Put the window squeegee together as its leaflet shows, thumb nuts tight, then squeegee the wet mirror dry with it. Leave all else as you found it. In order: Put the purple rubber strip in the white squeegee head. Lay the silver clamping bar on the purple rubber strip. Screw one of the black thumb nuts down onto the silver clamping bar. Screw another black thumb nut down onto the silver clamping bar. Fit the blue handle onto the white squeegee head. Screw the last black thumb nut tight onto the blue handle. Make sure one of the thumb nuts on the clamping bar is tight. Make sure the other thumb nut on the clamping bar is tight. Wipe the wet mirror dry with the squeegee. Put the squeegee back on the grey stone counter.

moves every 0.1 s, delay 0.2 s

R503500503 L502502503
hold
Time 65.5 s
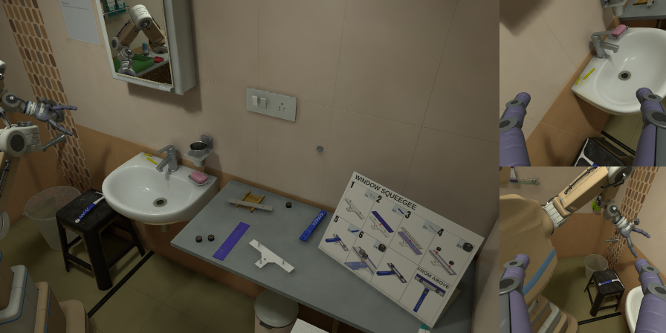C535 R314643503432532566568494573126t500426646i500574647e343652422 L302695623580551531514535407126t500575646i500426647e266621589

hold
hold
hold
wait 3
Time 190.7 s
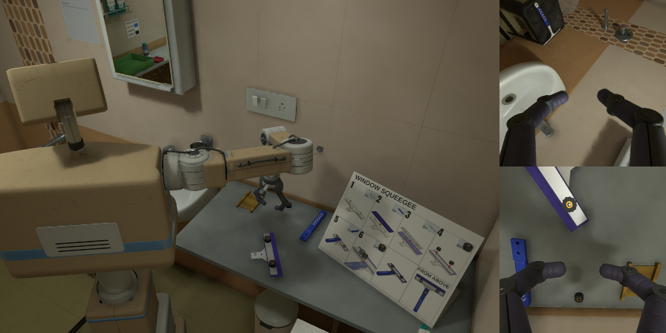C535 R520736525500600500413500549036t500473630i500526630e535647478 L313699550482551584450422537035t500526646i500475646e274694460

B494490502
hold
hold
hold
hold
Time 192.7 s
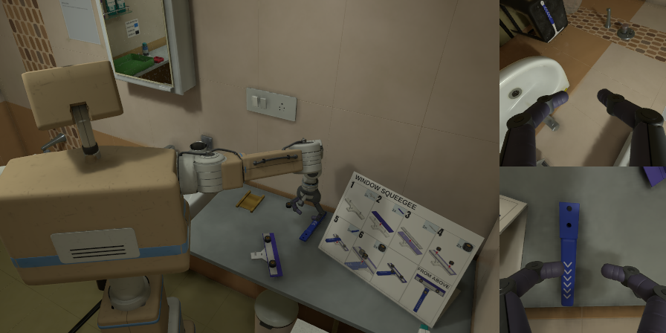C535 R556752527500600499416500554040t500472630i500528630e539653485 L321700545482551584449422536035t500526646i500475646e283694455

R502504500
hold
hold
hold
hold
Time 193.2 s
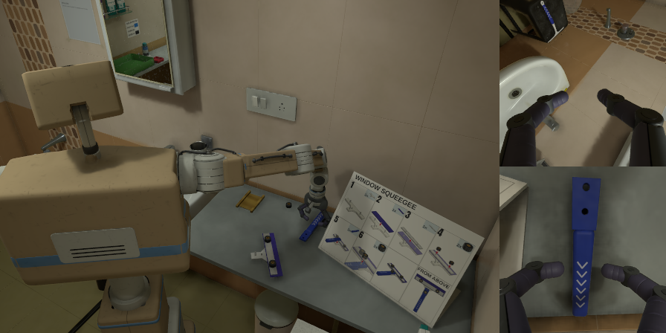C535 R562760528500600500417500556040t500472630i500528630e536659490 L321700545482551584449422536035t500526646i500475646e283694455

hold
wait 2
R498508498
R498518497500500501500
R499516498
R499508499
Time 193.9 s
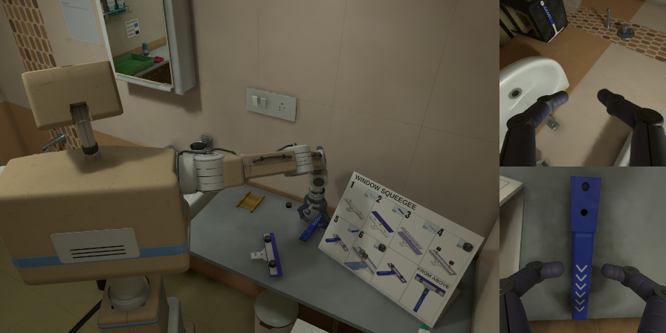C535 R562763528500600500417500556040t500472630i500528630e535660490 L321700545482551584449422536035t500526646i500475646e283694455

R499502498
hold
R499498499
hold
Rt500507500i500494500
Rt500513500i500488500
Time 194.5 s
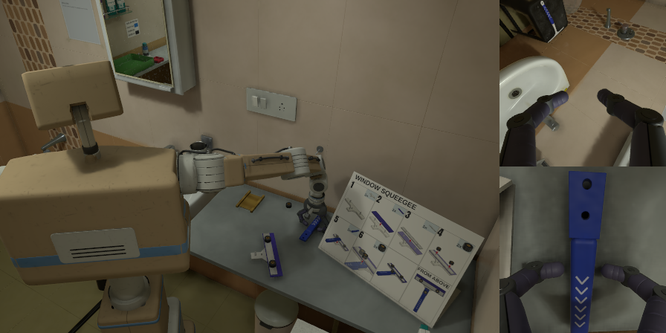C535 R562767528499600500417499556040t500472630i500528630e533664492 L321699545482551584449422536035t500526646i500475646e283694455

Rt500512500i500488500
Rt500499499i500498499
Rt500503496i500490494
Rt500511492i500479486
Rt500517490i500475483
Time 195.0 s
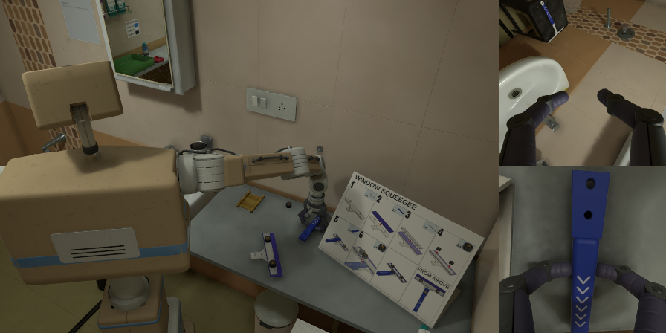C535 R562767528499600500417499556023t500481631i500520631e533664492 L321700545482551584449422536035t500526646i500475646e283694455

R497493498
R495486497t500519490i500473483
R491482494
R485481491
R474480487500495500500i500471481
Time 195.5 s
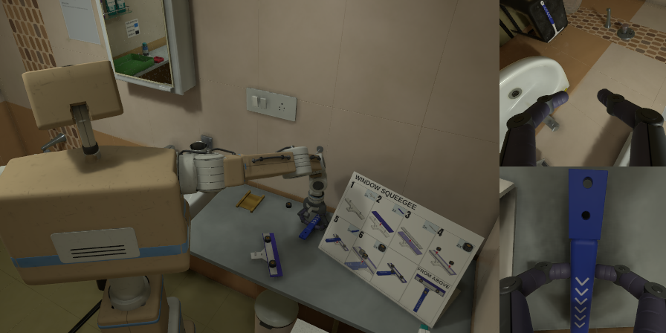C535 R561764528500600500417499556021t500481629i500519629e535661490 L321700545482551584449422536035t500526646i500475646e283694455

R464481483499489500500
R458484480499487500500
R454487478500487500500
R451491476500486501500
R451494476499486501500
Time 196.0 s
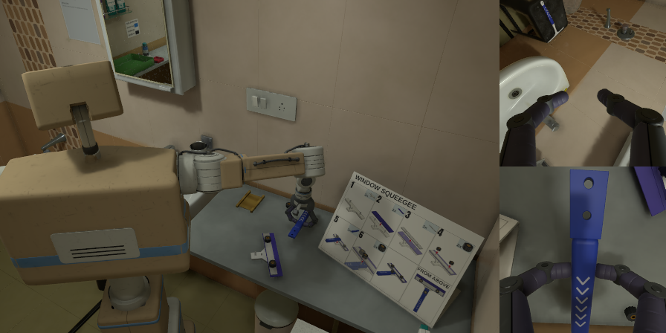C535 R546755521501600500411501545020t500482629i500519630e542652477 L321700545482551584449422536035t500526646i500475646e283694455

R450496476499486501500
R451499476499486501500
R451502475499486501500
R452504477500487500500e495507517
R459509480500487500500e492509522
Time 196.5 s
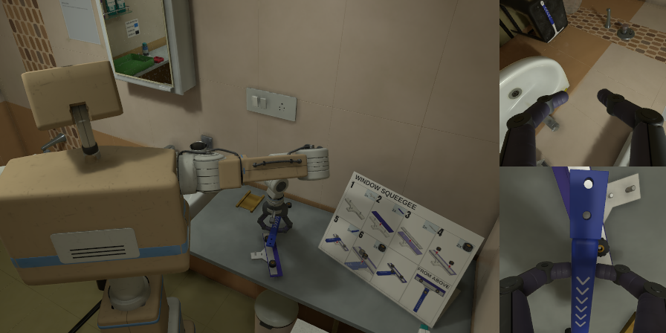C535 R520753508501600500402501520020t500482629i500519630e544651473 L321700545482551584449422536035t500526646i500475646e283694455

R466512484499484501500
R480509489499469501500
R494502496499454501500
R499499498499447501500
R500498499500447501500
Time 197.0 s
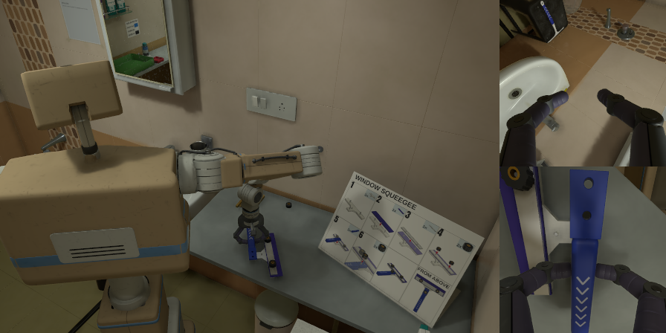C535 R500758499501600499401501483020t500482629i500519630e540656482 L320700545482551584449422536035t500526646i500475646e283694455

R500498499500446500500
R500499500500445500500
R500499500500446500500
R500498499500449500500
R499498498500468500500
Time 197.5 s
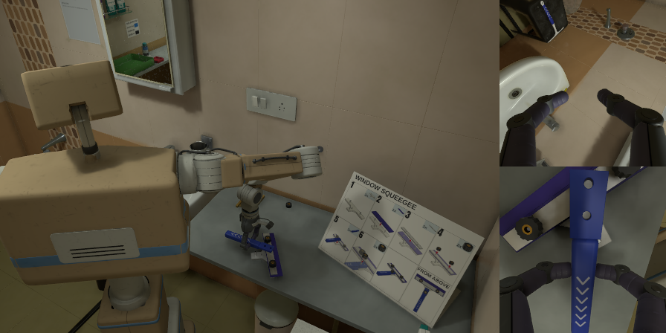C535 R500758499501600499463500407020t500482629i500519630e540656482 L321700545482551584449422536035t500526646i500475646e283694455

R500499498500489500500
R500499499
hold
R498499499e499499504
R494500495500500501500e498499505
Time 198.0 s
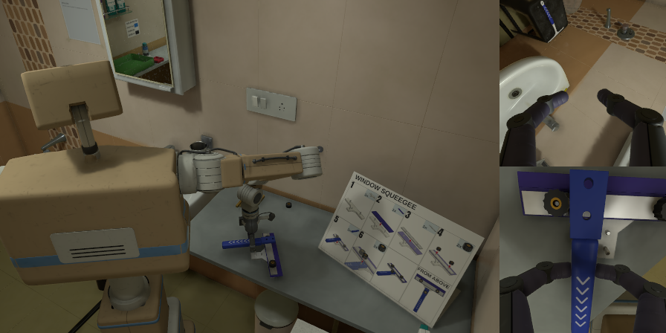C535 R500758499501600499511499401020t500482629i500519630e540656482 L321700545482551584449422536035t500526646i500474646e283694455

R489501491
R487502488
R487502487500500501500
R487502488
R487503489500500501500
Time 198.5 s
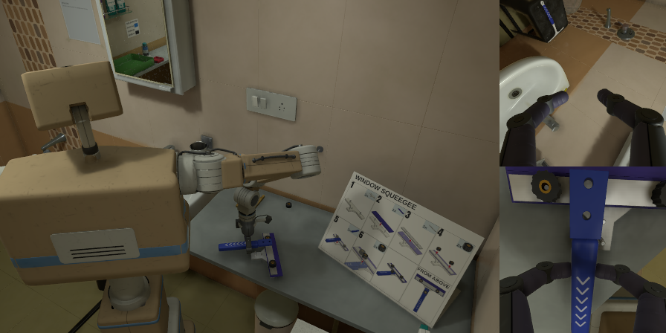C535 R496759495500600499511499401020t500482629i500519630e539657484 L321700545482551584449422536035t500526646i500475646e283694455

R488504491500500501500
R490504491
R495502494500500501500
hold
R500498499
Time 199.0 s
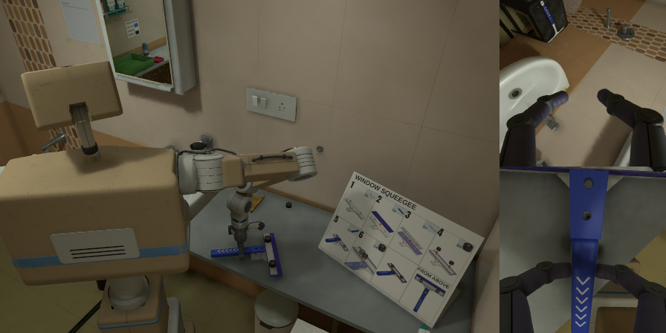C535 R490761490499600499511499401020t500482629i500519630e537661487 L320700545482551584449422536035t500526646i500475646e283694455

hold
hold
hold
R500499499
R501500499
hold
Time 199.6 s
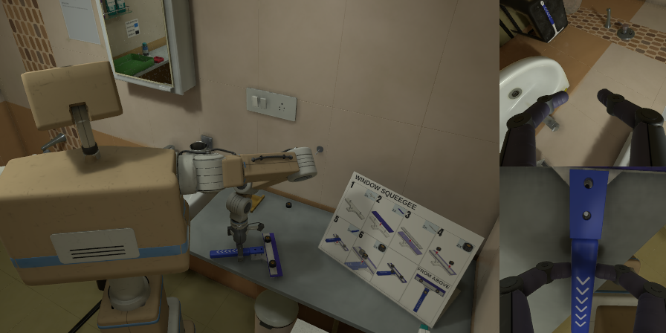C535 R490761490498600499511499401020t500482629i500519630e537661487 L321700545482551584449422536035t500526646i500474646e283694455

hold
hold
R499499499501499500500
hold
R499500499
R500502499501500500500
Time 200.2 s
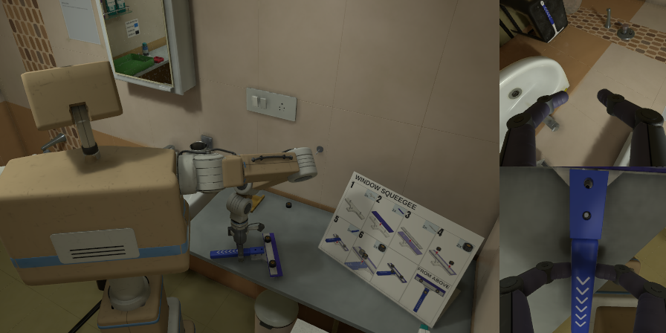C535 R490762490498600500512500401020t500482629i500519630e537661486 L321700545482551584449422536035t500526646i500475646e283694455

R500504499
R500505499
R500505499
R500506499
R499505500
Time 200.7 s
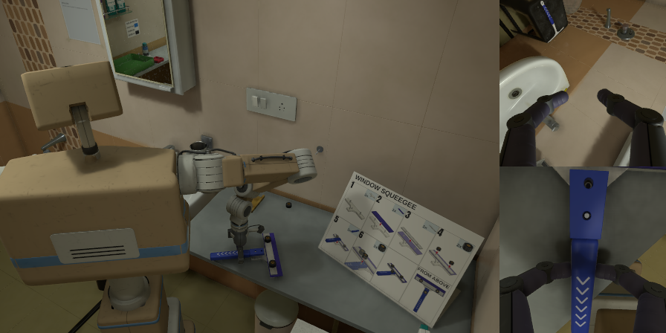C535 R490764490498600501512501401020t500482629i500519630e537662486 L321700545482551584449422536035t500526646i500475646e283694455

R500504499
hold
hold
hold
hold
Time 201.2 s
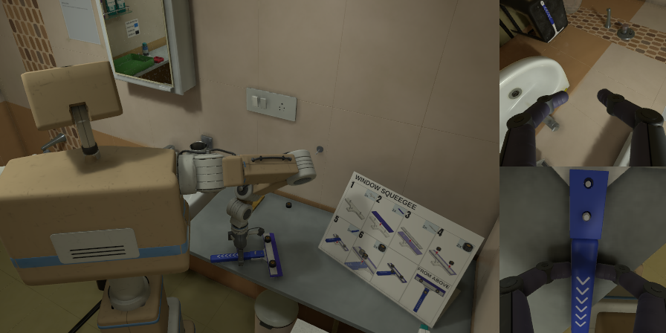C535 R490767490498600501512501401020t500482629i500519630e536664486 L321700545482551584449422536035t500526646i500475646e283694455

Rt500513492i500477487
Rt500505498i500491497
Rt500499500i500501500
Rt500497500i500503500
Rt500495500i500505500
Rt500492501i500507500
Rt500494500i500505500
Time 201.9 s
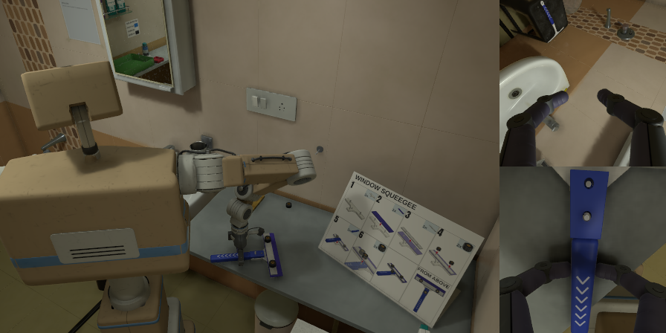C535 R490767490498600501512501401024t500480630i500520631e537663486 L321700545482551584449422536035t500526646i500474646e283694455

Rt500497500
hold
hold
R500498500
R502490503
R505481507
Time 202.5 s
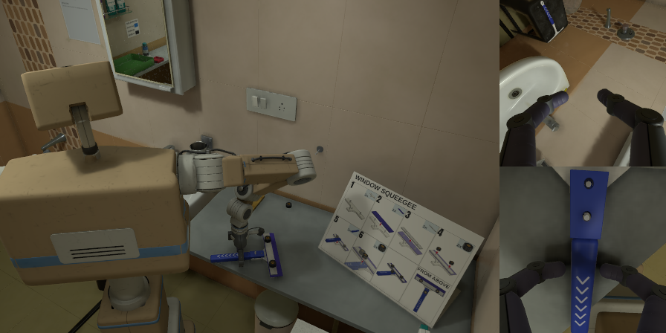C535 R490767490498600501512501401037t500473630i500527631e537663486 L321700545482551584449422536035t500526646i500475646e283694455

R512478515
R517479524500499499500
R521482529504494497500i500499500
R522486531507489495500
R523489532509487493500
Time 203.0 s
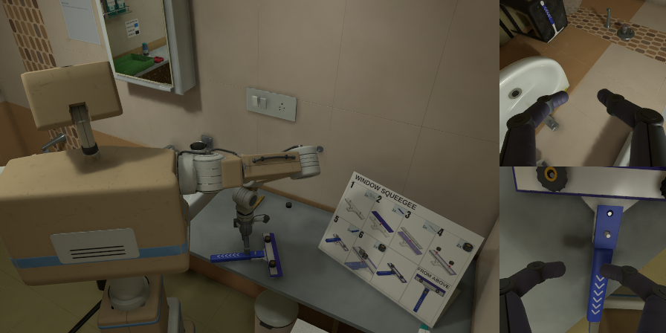C535 R496757499499600502514502401037t500473630i500527631e539657484 L321700545482551584449422536035t500526646i500475646e283694455

R522492531509486493500
R523493532509486492500
R523494533509487492500
R524495533509487491500
R523496532508487491500
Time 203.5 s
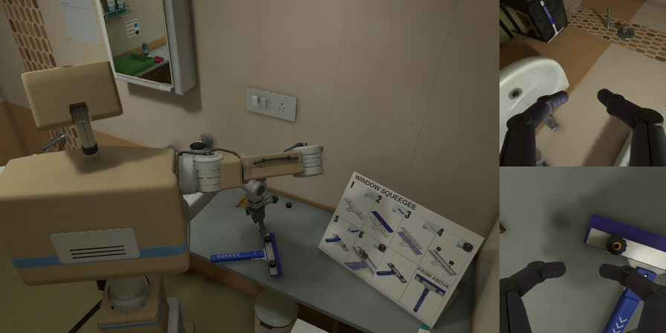C535 R509753517509598518539514409036t500473630i500526630e541654480 L321700545482551584449422536035t500526646i500475646e283694455

R523497532508487491500
R523497532508487490500
R523498531507487489500
R523500532507487489500
R522501532507488489500e496502509
